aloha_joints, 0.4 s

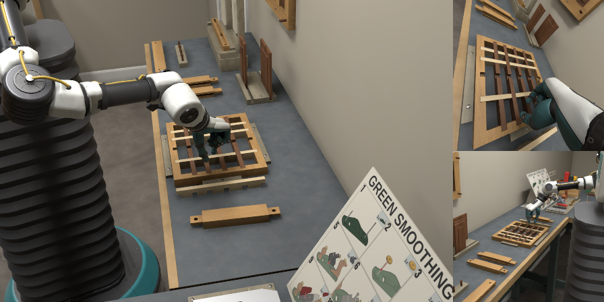R joints -15 59 100 78 -48 -37, 378 -437 61, 2 -2 -100, 81 59 1, 11, tips 15 28 124, 15 65 125, 6 43 74, -10 40 66, -22 39 60. Torso joints 443. Base. Camera -5 -1480 797, 32 77 -55, 91 -41 -5
[-0.256, 1.036, 1.745, 1.361, -0.833, -0.651, 0.11, 0.015, 0.028, 0.124, 0.015, 0.065, 0.125, 0.006, 0.043, 0.074, -0.010, 0.040, 0.066, -0.022, 0.039, 0.060, 0.443, 0.000, 0.000, 0.000]

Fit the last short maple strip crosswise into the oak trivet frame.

[0.132, 0.952, 1.267, 1.574, -1.417, -1.458, 0.11, 0.016, 0.028, 0.124, 0.015, 0.064, 0.125, 0.007, 0.044, 0.074, -0.010, 0.040, 0.065, -0.021, 0.039, 0.059, 0.443, 0.000, 0.000, 0.000]
